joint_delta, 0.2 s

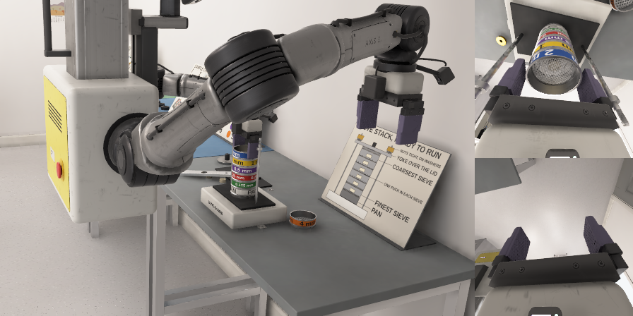R joints -1 122 18 101 124 -98 19, 386 -470 483, 0 0 -100, 0 -100 0, 94. L joints 89 54 -91 101 89 -89 47, 530 303 207, 0 0 -100, 0 -100 0, 88. Torso joints 352. Base. Camera -289 -1220 721, 44 85 -30, 89 -44 5

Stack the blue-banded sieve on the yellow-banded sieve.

L500500500500499500500506 B500500500
